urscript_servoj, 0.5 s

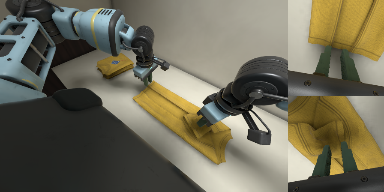R joints 140 21 -103 110 -78 78 25, 442 -44 87, 1 1 -100, -88 47 -1, 20. L joints 143 53 -111 117 -89 75 -32, 496 247 71, 15 -2 -99, -99 7 -15, 20. Torso joints 310. Base. Head 38 53. Camera 203 45 422, 48 37 -80, 61 -79 0
servoj([2.4445, 0.3705, -1.7945, 1.9253, -1.3655, 1.3627, 0.4281]) # right
rq_move(208) # right
servoj([2.4889, 0.9329, -1.9403, 2.0470, -1.5618, 1.3040, -0.5499]) # left
rq_move(210) # left
set_torso([0.310])
set_base([0.000, 0.000, 0.0000])
set_head([0.6592, 0.9256])

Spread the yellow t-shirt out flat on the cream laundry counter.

servoj([2.4351, 0.3738, -1.7688, 1.8411, -1.2569, 1.4133, 0.3150]) # right
servoj([2.5210, 0.8978, -1.9549, 1.9892, -1.4582, 1.3469, -0.5987]) # left
